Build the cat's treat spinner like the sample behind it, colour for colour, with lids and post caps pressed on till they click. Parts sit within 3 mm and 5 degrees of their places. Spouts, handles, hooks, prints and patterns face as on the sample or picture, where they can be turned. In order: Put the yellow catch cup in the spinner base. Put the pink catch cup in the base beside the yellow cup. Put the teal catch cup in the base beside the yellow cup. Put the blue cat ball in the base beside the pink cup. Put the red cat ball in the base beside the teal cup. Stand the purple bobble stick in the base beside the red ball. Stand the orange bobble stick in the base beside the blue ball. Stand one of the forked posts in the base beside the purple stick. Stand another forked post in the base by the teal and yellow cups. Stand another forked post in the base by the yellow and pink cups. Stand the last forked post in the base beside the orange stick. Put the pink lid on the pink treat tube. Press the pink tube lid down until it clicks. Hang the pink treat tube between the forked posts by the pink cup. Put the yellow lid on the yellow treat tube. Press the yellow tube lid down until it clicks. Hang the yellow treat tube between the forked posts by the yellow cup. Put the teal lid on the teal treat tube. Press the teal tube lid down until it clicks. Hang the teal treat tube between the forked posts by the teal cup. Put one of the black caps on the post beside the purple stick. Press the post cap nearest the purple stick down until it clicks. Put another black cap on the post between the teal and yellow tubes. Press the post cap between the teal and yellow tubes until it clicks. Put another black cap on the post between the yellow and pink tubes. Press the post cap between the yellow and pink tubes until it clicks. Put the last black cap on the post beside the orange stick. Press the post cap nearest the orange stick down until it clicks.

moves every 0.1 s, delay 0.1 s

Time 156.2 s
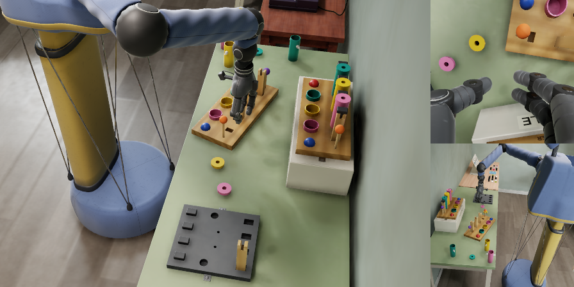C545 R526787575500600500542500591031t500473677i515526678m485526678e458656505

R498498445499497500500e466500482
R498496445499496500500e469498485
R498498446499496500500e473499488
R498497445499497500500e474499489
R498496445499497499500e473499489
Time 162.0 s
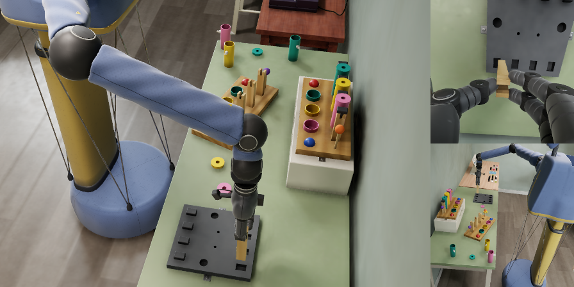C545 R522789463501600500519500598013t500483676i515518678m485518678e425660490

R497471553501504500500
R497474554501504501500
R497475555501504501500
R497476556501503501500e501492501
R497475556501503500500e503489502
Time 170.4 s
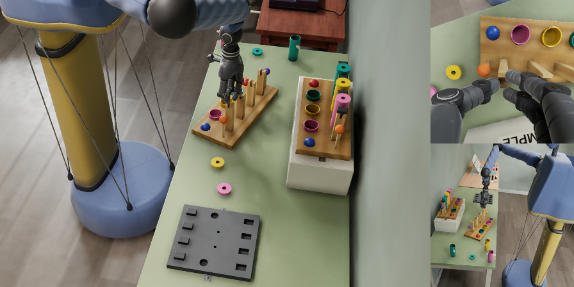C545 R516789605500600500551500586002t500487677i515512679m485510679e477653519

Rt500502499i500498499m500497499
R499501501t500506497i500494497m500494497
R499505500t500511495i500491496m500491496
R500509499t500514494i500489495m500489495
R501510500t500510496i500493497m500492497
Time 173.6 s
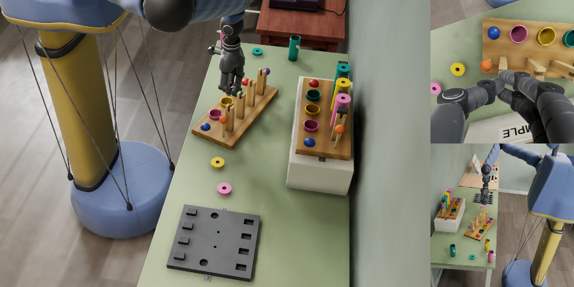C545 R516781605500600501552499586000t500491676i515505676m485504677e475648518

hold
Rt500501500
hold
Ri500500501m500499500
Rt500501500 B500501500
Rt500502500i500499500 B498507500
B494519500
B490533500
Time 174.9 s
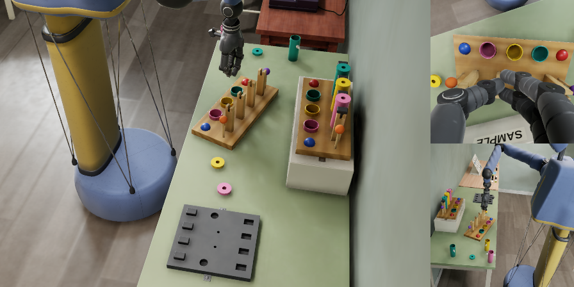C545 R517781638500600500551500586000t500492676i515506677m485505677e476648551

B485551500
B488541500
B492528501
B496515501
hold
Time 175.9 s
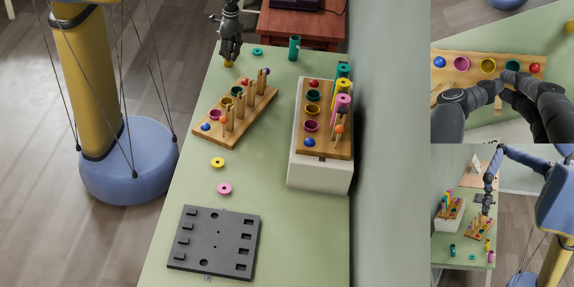C545 R517782656500600501551499586000t500492676i515506677m485505677e476648570

hold
hold
R499494496
R499490491t500496501i500506501m500505501
R498490480500499500500t500481501i500518501m500517501
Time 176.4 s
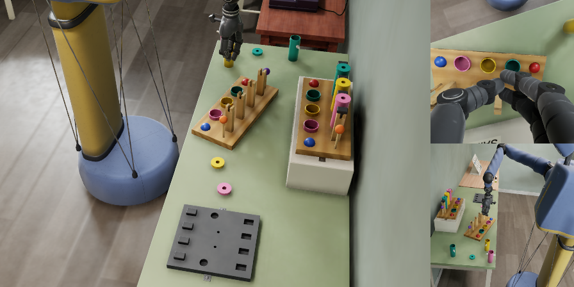C545 R517780655500600501551499586000t500492676i515506677m485505677e476647569

R497495468t500470501i500523501m500524501
R497500456500498500500t500473500i500528500m500528500e463500473
R497504449500496500500t500482500i500521500m500522500e461501474
R497507447499496500500e461503475
R497508446499496500500t500497500e460506476
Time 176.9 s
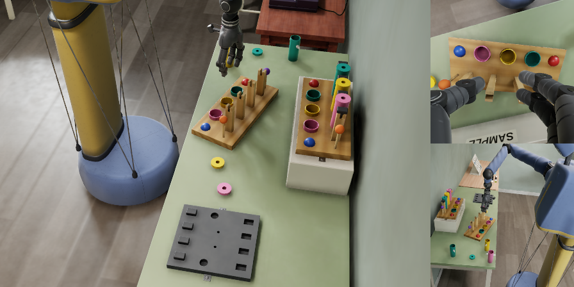C545 R516780635500600501547499588053t500461677i515536678m485536678e461646558

R497509447499496500500e463507479
R497509447499496500500e463506480
R497510447499496500500e466506483
R497510447499496499500e465515484
R497510447499496499500e462521483
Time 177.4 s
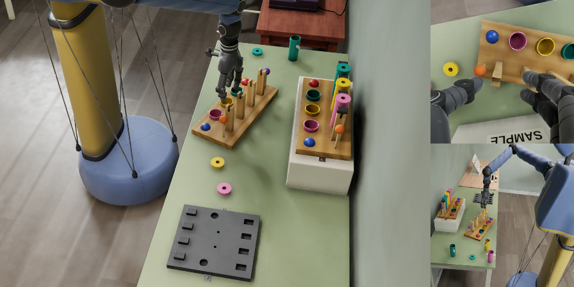C545 R514787604500600501540499592058t500459677i515540678m485539678e438650546

R496510447499496500500e468519487
R497510447499496500500e473510490
R498509448499496499500e478505493
R497510447499496499500e480505494
R497510447499496500500e481509494
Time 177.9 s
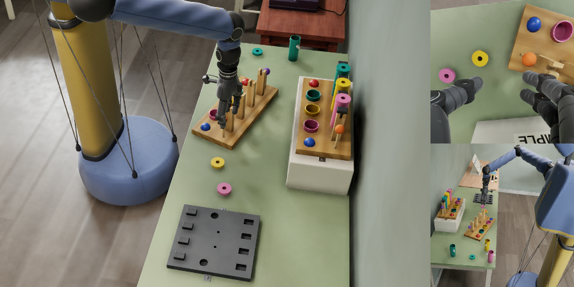C545 R513792578500600501534499594058t500459677i515540678m485540678e426655542

R497511448499496500500
R497512447499496500500e485516495
R497516449499496499500e489516497
R496521451499496499500e495513499
R497527455499496500500e505513501
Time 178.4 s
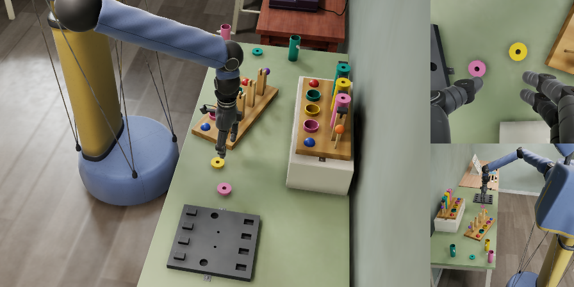C545 R511801548500600501526499597058t500459677i515540678m485540678e417662539

R498531461499497500500e510514503
R499534473499498499500
R498533483
R499526494
R499516499
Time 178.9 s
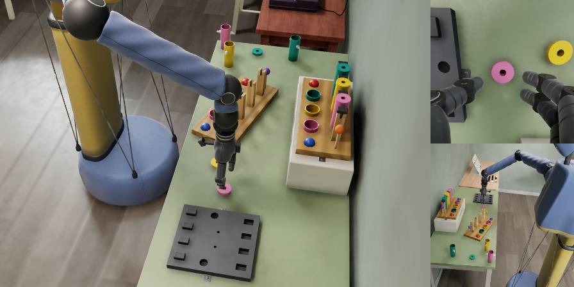C545 R511817534500600501523499597058t500459677i515540678m485540678e421667540

R499507501
hold
hold
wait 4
R500497502
hold
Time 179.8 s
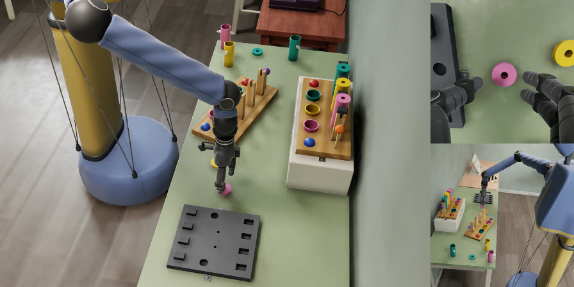C545 R510821534500600500523500597058t500459677i515540678m485540678e422670541

R500498501
hold
hold
R499505502
R499513502
R499520502
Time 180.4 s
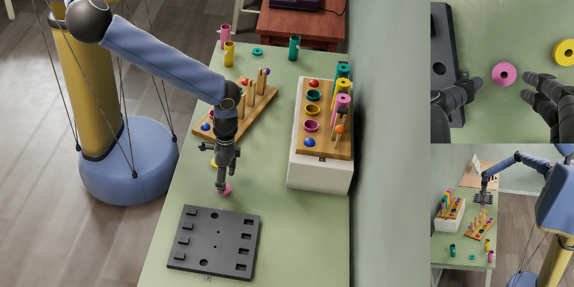C545 R511822534500600500523500597058t500459677i515540678m485540678e423671541

R500523502e515513505
R500519502
R499512502
R499504501
hold
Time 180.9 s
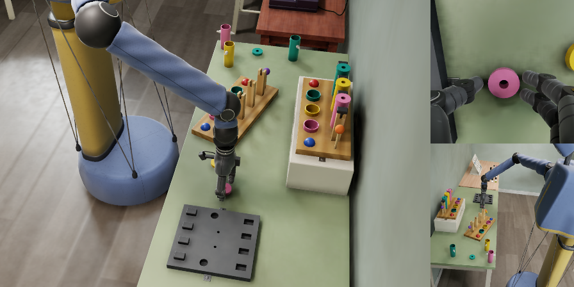C545 R511832534500600500523500597058t500459677i515540678m485540678e427675542

hold
hold
Rt500505500i500496500m500496500
Rt500512500i500488500m500488500
Rt500504499i500497499m500497499
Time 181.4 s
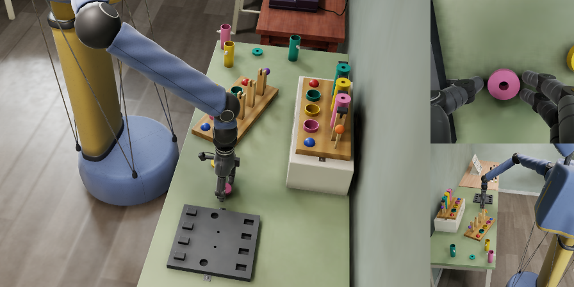C545 R511832534500600500523500597050t500463677i515536678m485536678e427675542

R500498502t500503500i500498500m500498500
Rt500501500i500499500m500499500
Rt500508498i500494499m500494499
Rt500513497i500490498m500490498
Rt500501500i500500501m500495500
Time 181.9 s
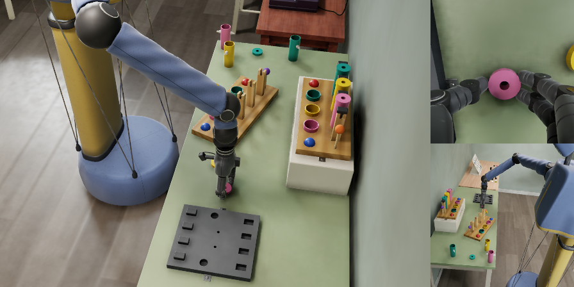C545 R511832534500600500523500597040t500469676i515532678m485531678e427675542

Rt500504499i500497499m500497499
Rt500509497i500492498m500493498
Rt500514496i500489497m500490497
hold
hold
R499491501
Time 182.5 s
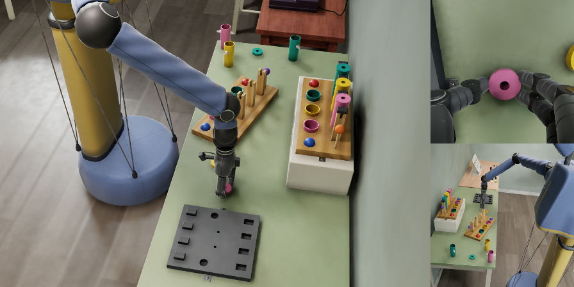C545 R511832534500600500523500597038t500470676i515531678m485530678e427675542

R499482501
R499470502
R499459503
R500450507e490478496
R500444511
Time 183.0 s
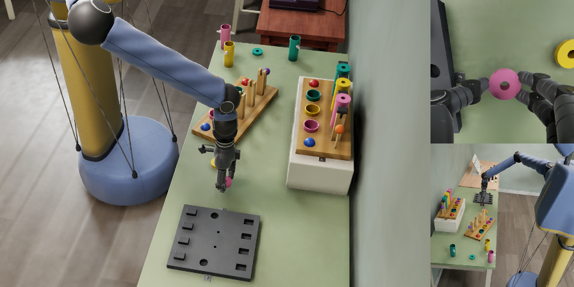C545 R511822535501600500523500597038t500470676i515531678m485530678e422671541

R500444518
R500447525
R500453534
R501460542e502484501
R501471550
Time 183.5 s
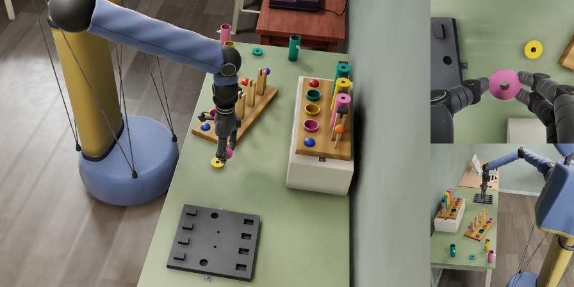C545 R511795545501600500523500597038t500470676i515531678m485531678e414660539

R502481556
R501491559
R501496560e521499505
R501500559
R501501560
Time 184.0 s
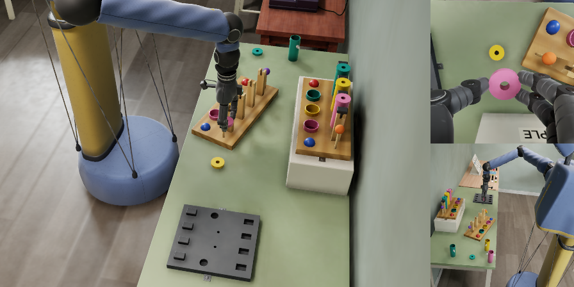C545 R512786572501600499523500597038t500470676i515531678m485530678e419656540

R501501559
R502500559e529501509
R501500558e533500512
R501500559e534503513
R501499559e536504515
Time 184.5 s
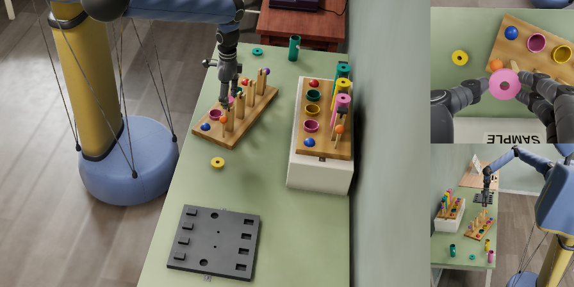C545 R514788602500600499523500597038t500470676i515531678m485530678e435656545

R501500560e538504517
R501500559e538504519
R501501559e539508521
R501500559e540506523
R502499559501500500500e540504525
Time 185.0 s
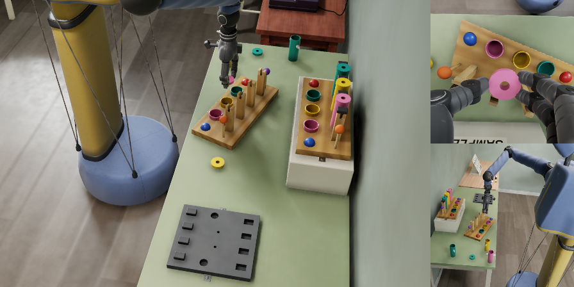C545 R515789633500600499523500597038t500470676i515531678m485530678e457658555

R500502559e541508529
R501501559e540508530
R502499558e540507533
R501500559e541507537
R500501560e541508539
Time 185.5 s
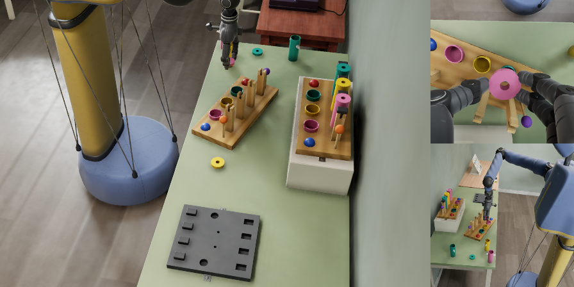C545 R516789666500600500523500597038t500470676i515531678m485530678e484661576

R501500559e538507540
R501501559e536508542
R501500559
R501500559
R501500558e530504547
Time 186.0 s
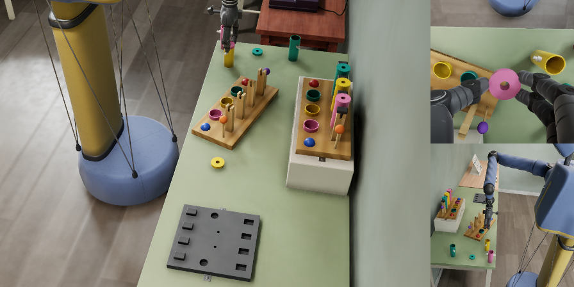C545 R517790693500600500523500597038t500470676i515531678m485530678e501664596

R501500559
R502500559
R501502558e526490556
R501502558e523487558
R501502558e519499555
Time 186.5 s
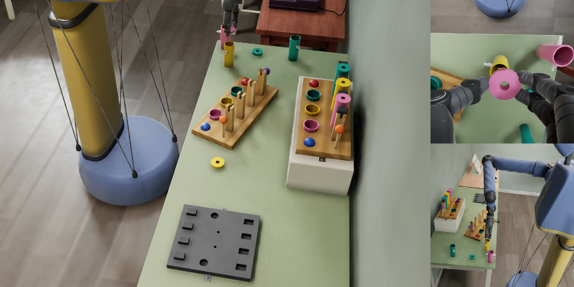C545 R519791726500600500523500597038t500470676i515531678m485530678e519662631

R500505557e513513548
R501507549e511513543
R501509542e507512536
R499514528e504516523
R500508516501500499500e501510510
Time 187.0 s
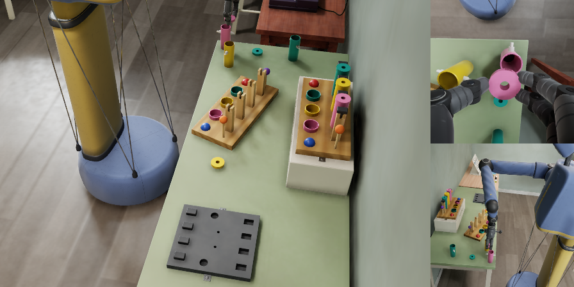C545 R519795751500600500523500597038t500470676i515531678m485531678e525668654

R499508506e500509501
Re500501499
R499500500
hold
hold
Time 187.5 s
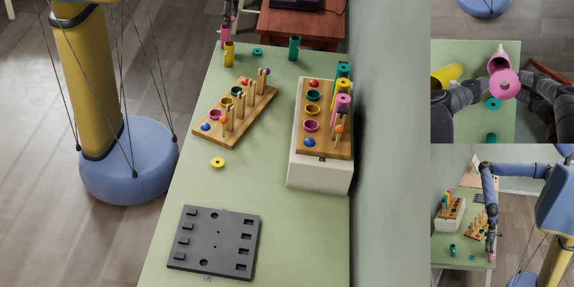C545 R520797754501600501523499597038t500470676i515531678m485530678e525670655

hold
R499500501
R499501500
hold
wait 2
R494503500
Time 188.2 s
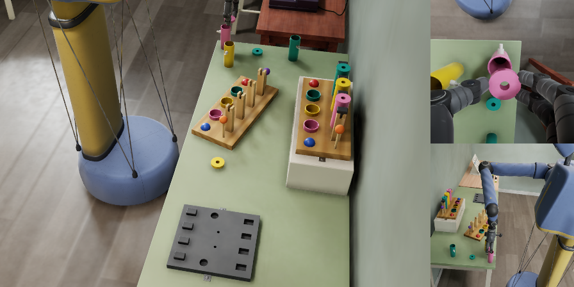C545 R520798753501600501523499597038t500470676i515531678m485530678e525670655

R489507499
R487511498
R490513498
R495512499
R498509501
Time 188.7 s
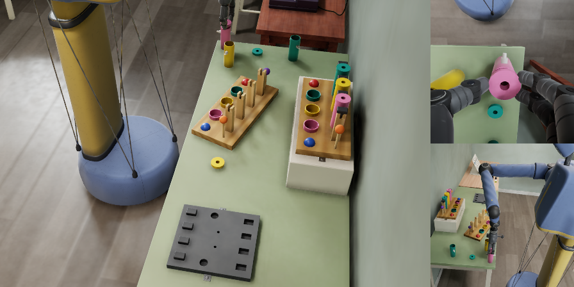C545 R515803752501600501523499597038t500470676i515531678m485530678e524674654

R499505501
hold
hold
hold
Rt500506499i500494499m500495499
Rt500501500i500499500m500499500
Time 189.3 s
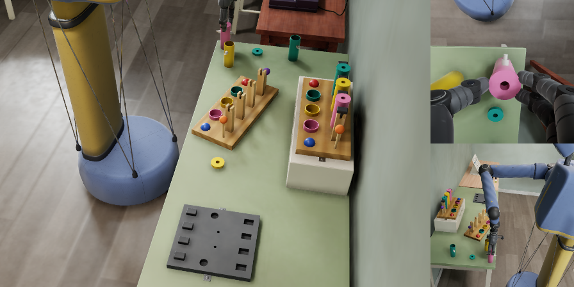C545 R515805752501600501523499597038t500470676i515531678m485531678e524676654

Rt500499500i500502500m500502500
Rt500498500i500503500m500503500
Rt500497500i500503500m500503500
hold
Rt500497500i500501500
hold
R499496501t500498500m500501500
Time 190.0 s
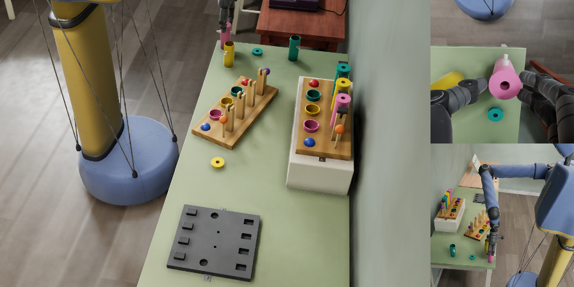C545 R515805752501600501523499597047t500465677i515535678m485534678e524676654

R499490501
R500486501
R500485501
R499489501
R499494501
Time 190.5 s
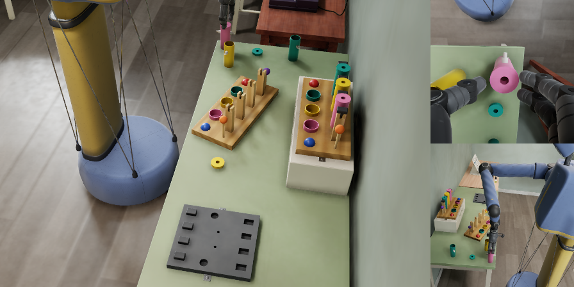C545 R515800752501600501523499597048t500464677i515535678m485535678e524673653

hold
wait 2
Rt500508500i500492500m500492500
Rt500512500i500488500m500488500
Rt500512500i500488500
Rt500511500i500489500m500489500
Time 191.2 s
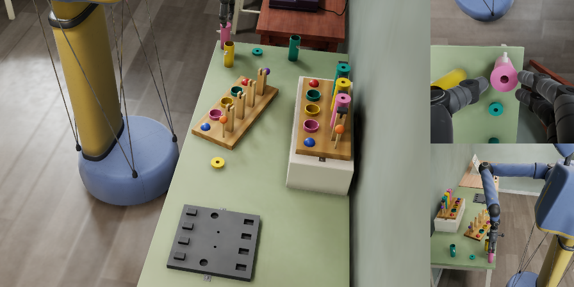C545 R515799752501600501523499597032t500472677i515527678m485527678e524672653

Rt500507498i500495499m500495499
Rt500503500i500498500m500498500
Rt500504499i500497499m500497499
Rt500512496i500490497m500491497
Rt500501500i500499500m500499500
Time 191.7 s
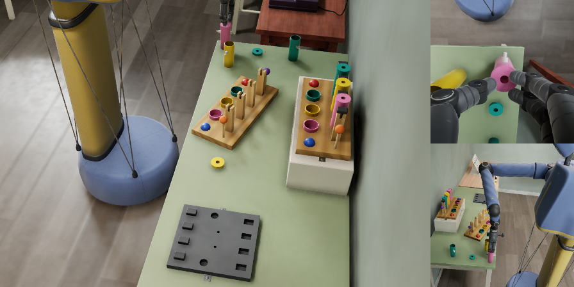C545 R515799752501600501523499597012t500483675i515518677m485518677e524672653

Rt500507498i500494499m500495499
R499501502t500493503i500504502m500503502
R499506503t500495502e500503502
R499510503e500505503
R499511502
